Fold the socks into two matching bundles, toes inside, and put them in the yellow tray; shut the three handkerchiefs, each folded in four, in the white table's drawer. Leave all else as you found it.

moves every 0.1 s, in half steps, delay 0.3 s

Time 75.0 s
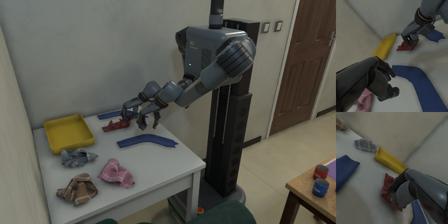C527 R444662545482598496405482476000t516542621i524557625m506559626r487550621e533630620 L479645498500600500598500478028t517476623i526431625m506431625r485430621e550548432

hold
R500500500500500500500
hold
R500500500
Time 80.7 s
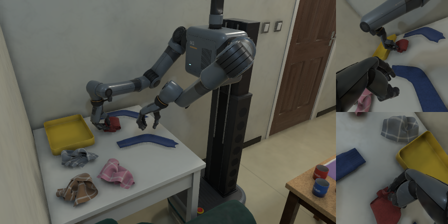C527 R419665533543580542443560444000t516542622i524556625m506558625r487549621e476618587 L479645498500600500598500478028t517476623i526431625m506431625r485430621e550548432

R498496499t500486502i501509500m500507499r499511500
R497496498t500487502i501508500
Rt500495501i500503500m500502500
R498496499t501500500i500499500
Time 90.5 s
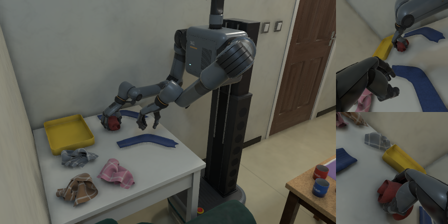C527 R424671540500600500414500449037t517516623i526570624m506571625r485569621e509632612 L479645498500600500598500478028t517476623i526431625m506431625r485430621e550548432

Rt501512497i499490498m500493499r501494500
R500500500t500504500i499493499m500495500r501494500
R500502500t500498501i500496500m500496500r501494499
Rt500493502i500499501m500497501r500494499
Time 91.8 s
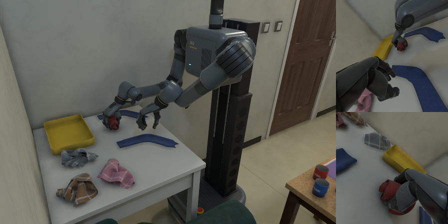C527 R424670539500600500414500449017t517526623i525559624m506559625r487553621e509632612 L479645498500600500598500478028t517476623i526431625m506431625r485430621e550548432

R496456500m500499500r500499500
R491458499i500499500
R485458498
R485464498t500502500
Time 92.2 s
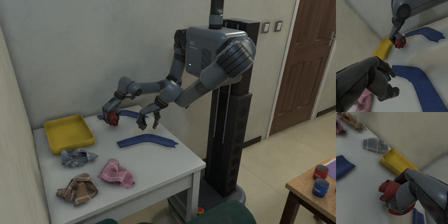C527 R423661540500600500414500449016t517525623i525558625m506558625r487553621e507631612 L479645498500600500598500478028t517476623i526431625m506431625r485430621e550548432

R488472497i500499500m500499500r500499500
R492482498
R497492501i500498500m500498500
Rt500502500r500499500
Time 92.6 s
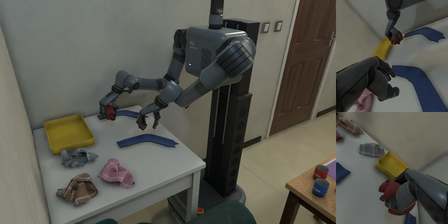C527 R420653539500600500414500449016t517526624i524558625m506558625r487552621e503631611 L479645498500600500598500478028t517476623i526431625m506431625r485430621e550548432

R500500500m500498499
Rt500503500i500498500r500498500
R491500499m500498499
R475496499499500502500
R455492496498500503500t500503500i500498500m500498500
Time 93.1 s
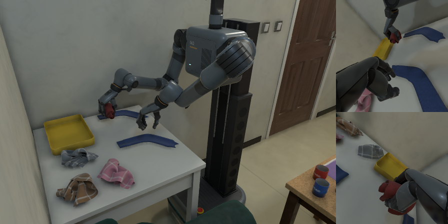C527 R420652539500600500414500449014t517526624i524557625m506557625r487551621e502630610 L479645498500600500598500478028t517476623i526431625m506431625r485430621e550548432

R439492496498500503500i500497499r500499500
R428492495498500503500t500504499
R424492493497500505500i500497499m500497499r500498500
R424494493497500505500
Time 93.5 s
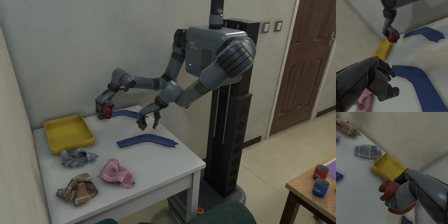C527 R413651538498600499414498449013t517527624i524556626m506556625r487550621e496629608 L479645498500600500598500478028t517476623i526431625m506431625r485430621e550548432

R425498492497500505500
R424498491
R424500491498500503500
R425504489498500503500
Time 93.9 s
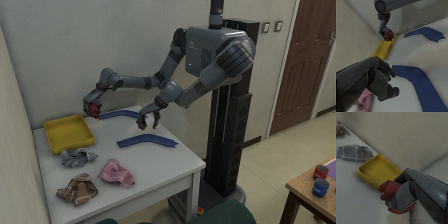C527 R398650537496600498414496449011t517527624i524555625m506555625r487549622e488626605 L479645498500600500598500478028t517476623i526431625m506431625r485430621e550548432

R425506489498500503500
R426508490499500506500
R429514489
R442532490498502503500
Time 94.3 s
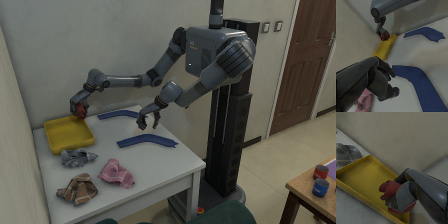C527 R381651535494600496414493449011t517527624i524555625m506555625r487548622e477619598 L479645498500600500598500478028t517476623i526431625m506431625r485430621e550548432

R463556491
R483564494
R494552499
R500534500
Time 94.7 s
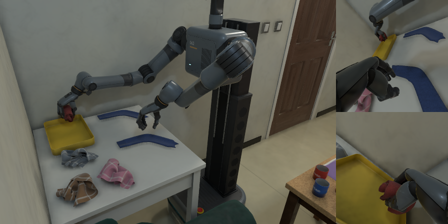C527 R365656533492600495414491450011t517527624i524555625m506555625r487548622e467610589 L479645498500600500598500478028t517476623i526431625m506431625r485430621e550548432

hold
hold
hold
hold
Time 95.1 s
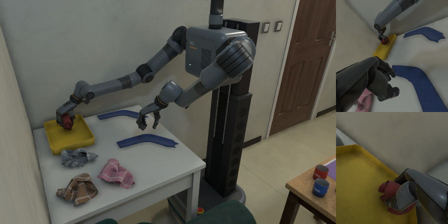C527 R363666532492600495414490450011t517527624i524555625m506555625r487548622e467609586 L479645498500600500598500478028t517476623i526431625m506431625r485430621e550548432

R500504500
R500510500
R500512500
hold
R500502500
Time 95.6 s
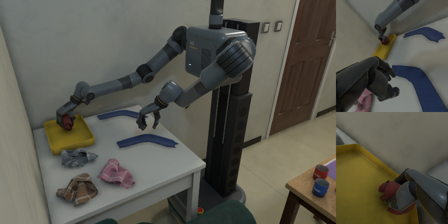C527 R363666532492600495414490450011t517527624i524555625m506555625r487548622e467610586 L479645498500600500598500478028t517476623i526431625m506431625r485430621e550548432

hold
R500502500
hold
hold
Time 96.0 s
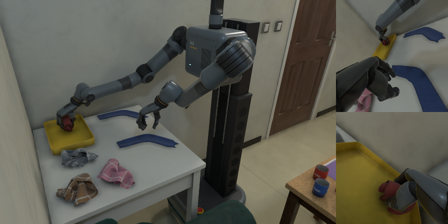C527 R363668532492600495414490450011t517527624i524555625m506555625r487548622e467609585 L479645498500600500598500478028t517476623i526431625m506431625r485430621e550548432

hold
Rt499500501i500502501m500503501r500504501
Rt499485502i502521503m500522503r498523504
Rt500470501i503537502m500542501r496544503
R500500500501498498500t500466498i504540499m500543499r496545500
Rt501474497i503530496m500529497
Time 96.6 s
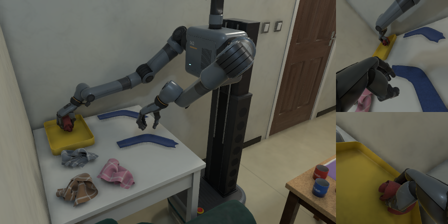C527 R363668532492600495414490450012t517527624i524556625m506555625r487549622e467609585 L479645498500600500598500478028t517476623i526431625m506431625r485430621e550548432

Rt500487497m500514497
Rr499509497
R502502501501500498500
hold
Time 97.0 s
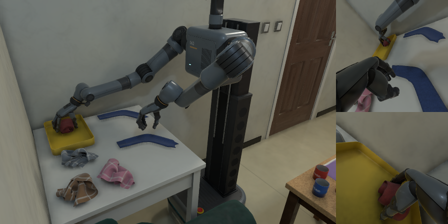C527 R363668532492600495414491449092t517492623i528599626m506601626r483597624e467609585 L479645498500600500598500478028t517476623i526431625m506431625r485430621e550548432

R500500500501500498500
hold
hold
R500500500501500498500
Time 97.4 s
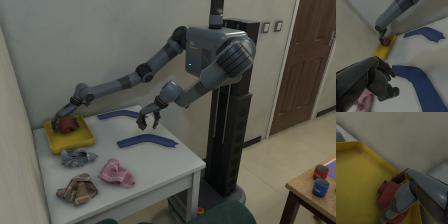C527 R363669532493600496414492449096t517489622i529602625m506605625r482604621e466608585 L479645498500600500598500478028t517476623i526431625m506431625r485430621e550548432

hold
hold
hold
R500500500501500498500
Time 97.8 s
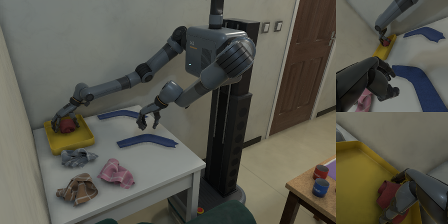C527 R363669532494600497414493449096t517489622i529602625m506605625r482604621e466608584 L479645498500600500598500478028t517476623i526431625m506431625r485430621e550548432

hold
hold
R500500500
R500500500501500498500
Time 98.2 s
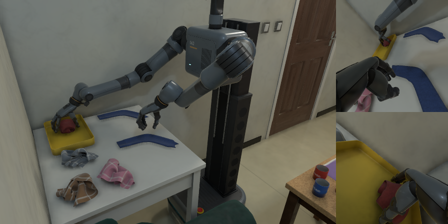C527 R363669532495600497414494449096t517489622i529602625m506605625r482604621e465607584 L479645498500600500598500478028t517476623i526431625m506431625r485430621e550548432

hold
hold
R500500500
R500500500501500498500
hold
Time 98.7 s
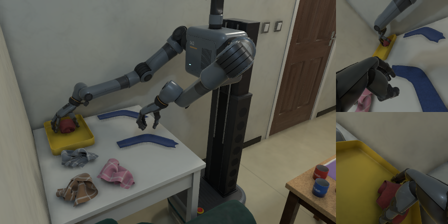C527 R363669532496600497414495449096t517489622i529602625m506605625r482604621e465607583 L479645498500600500598500478028t517476623i526431625m506431625r485430621e550548432

hold
R500500500503500499500
hold
hold
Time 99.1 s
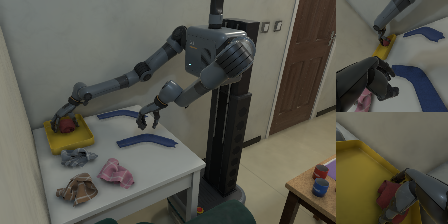C527 R363669532497600498414496449096t517489622i529602625m506605625r482604621e465606583 L479645498500600500598500478028t517476623i526431625m506431625r485430621e550548432

hold
R500500500499500497500
hold
R500498500500500500500
hold
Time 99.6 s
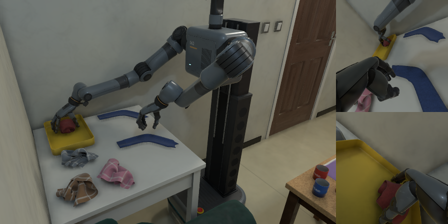C527 R363669532497600499414497449096t517489622i529602625m506605625r482604621e465606582 L479645498500600500598500478028t517476623i526431625m506431625r485430621e550548432

hold
R499486502
R500470500
R500452500
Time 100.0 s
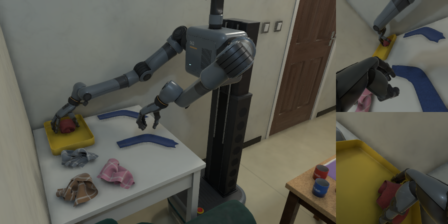C527 R363669532498600499414498449096t517489622i529602625m506605625r482604621e464605582 L479645498500600500598500478028t517476623i526431625m506431625r485430621e550548432

R502438501
R509436505
R518442509
R532452517
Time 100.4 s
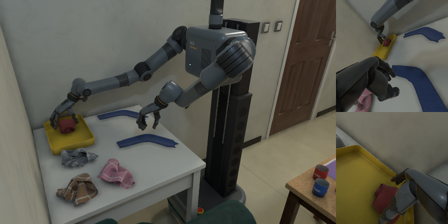C527 R363661532498600499414497449096t517489622i529602625m506605625r482604621e464606584 L479645498500600500598500478028t517476623i526431625m506431625r485430621e550548432

R544466524
R542478523
R530486516
R516496508
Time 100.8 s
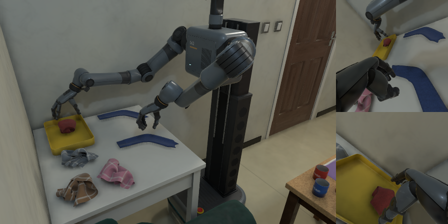C527 R368649535498600499414497449096t517489622i529602625m506605625r482604621e467610590 L479645498500600500598500478028t517476623i526431625m506431625r485430621e550548432

hold
R500502500
hold
R501498503t500501501i500498500m500497500r500497500 L501500503t499502500i500498500m500498500r500498500
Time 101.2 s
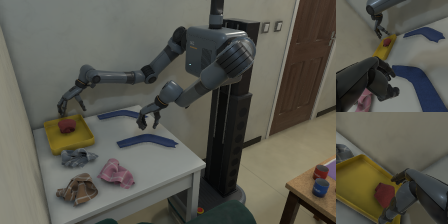C527 R374647538498600499414497449096t517489622i529602625m506605625r482604621e471614596 L479645498500600500598500478028t517476623i526431625m506431625r485430621e550548432

R507498507t500507501i499493500m500491500r501492500 L498500515
R517500515502502501500t500512501i499490500m500488500r501488500 L491500530500502500500
R525502525t500512501m500488500r501488500 L487502548500506500500t500501500
R530504532503504499500i499493499m500488500r501488500 L484504561500506500500
